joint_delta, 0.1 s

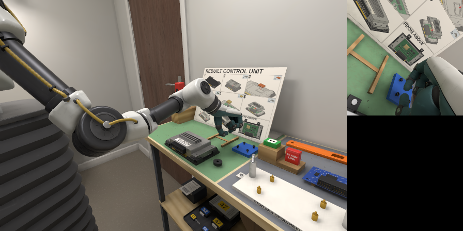R joints 14 32 80 4 -60 24, 501 -532 64, -1 -22 -97, 89 -44 9, 0, tips 18 36 105, 19 57 106, 6 44 73, -10 40 65, -21 40 59. Torso joints 442. Base. Camera -78 -693 356, 78 54 -32, 55 -83 -9

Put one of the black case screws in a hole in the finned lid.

R512502458506534499504t500497501i499504502m500500501r500500501l500500501 B500500500
